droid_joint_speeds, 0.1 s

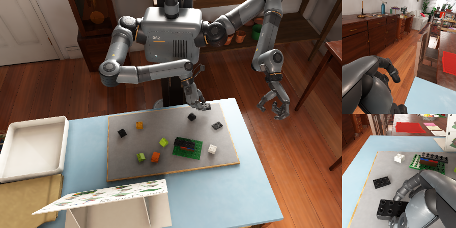R joints 83 24 -80 122 -142 78 -44, 326 185 57, -5 55 -84, 99 -4 -9, 13, tips 16 26 123, 25 67 125, 6 44 66, -13 41 58. L joints 57 139 -73 139 51 -26 129, 501 439 241, 56 -37 -74, -56 -83 0, 26, tips 17 -17 107, 27 -75 109, 6 -44 74, -13 -40 67. Torso joints 560. Base. Camera 1116 147 1029, -59 -10 -80, -12 99 -3

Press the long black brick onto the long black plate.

[0.03, 0.37, 0.25, -0.14, 0.34, -0.13, -0.30, 1.00, 0.000, 0.000, 0.000, 0.000, 0.000, 0.000, 0.000, 0.005, -0.016, 0.000, 0.000, 0.000, 0.01, -0.01, -0.04, 0.00, -0.06, 0.01, 0.03, 0.73, 0.000, 0.000, 0.000, 0.000, 0.000, 0.000, 0.000, 0.000, 0.000, 0.000, 0.000, 0.000, 0.008, 0.000, 0.000, 0.00]
